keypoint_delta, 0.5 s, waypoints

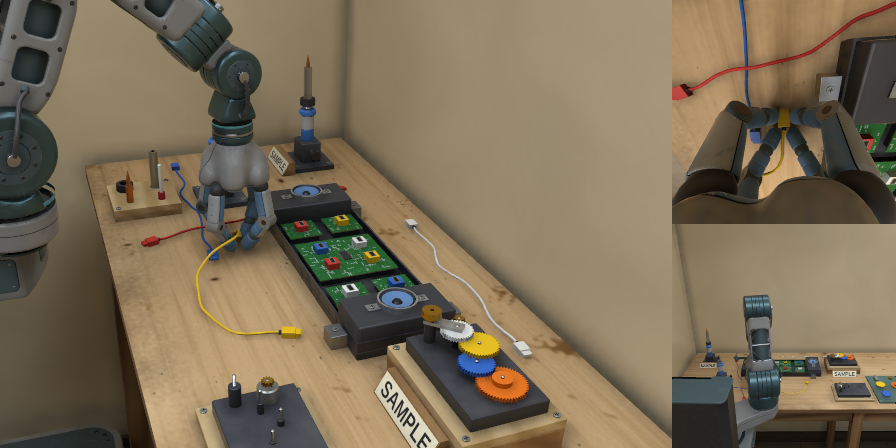R -139 561 1073, 1 100 -3, 89 -2 -45, 20, tips 0 -21 157, 22 0 157, 0 18 156, -18 0 156. Base. Camera 1359, 1 45 90, 100 -3 0

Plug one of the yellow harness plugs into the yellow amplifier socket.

R500500501504500496496500500t500502499i499500500m500500500r500500500
